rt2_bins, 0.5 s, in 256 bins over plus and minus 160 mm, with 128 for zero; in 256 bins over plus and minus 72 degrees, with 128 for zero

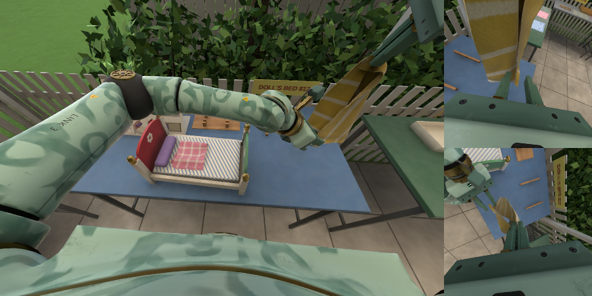R 444 -281 1349, 37 -2 -93, 93 -5 37, 2. L 406 -248 1146, 18 -82 -55, -98 -22 0, 29. Base. Head 4 54. Camera 105 6 1482, 58 4 -81, 8 -100 0

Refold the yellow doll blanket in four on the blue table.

0 128 128 128 128 128 128 255 130 120 123 128 128 128 188 128 128 128 128 128
